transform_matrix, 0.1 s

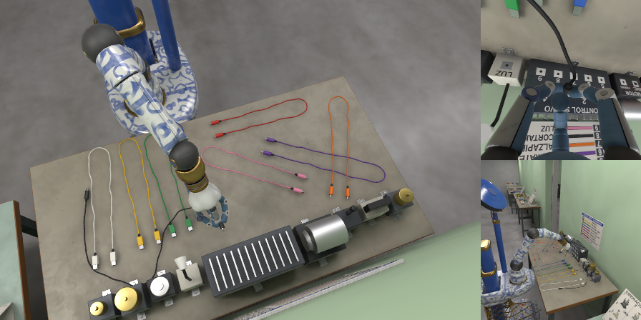R 639 111 112, 57 14 -81, 17 95 28, 13, tips 0 -3 143, 7 18 140, 17 -11 96. Base. Camera 863 78 1086, -37 15 -92, 33 94 2
matrix: -0.805 0.169 0.569 0.639 0.294 0.946 0.135 0.111 -0.515 0.276 -0.811 0.112; gripper: 0.013; thumb: 0.000 -0.003 0.143; index: 0.007 0.018 0.140; middle: 0.017 -0.011 0.096
base: 0.000 0.000 0.000

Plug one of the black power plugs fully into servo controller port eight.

matrix: -0.805 0.169 0.569 0.638 0.294 0.946 0.135 0.109 -0.516 0.276 -0.811 0.109; gripper: 0.015; thumb: 0.000 0.014 0.131; index: -0.007 -0.011 0.122; middle: 0.018 -0.011 0.095
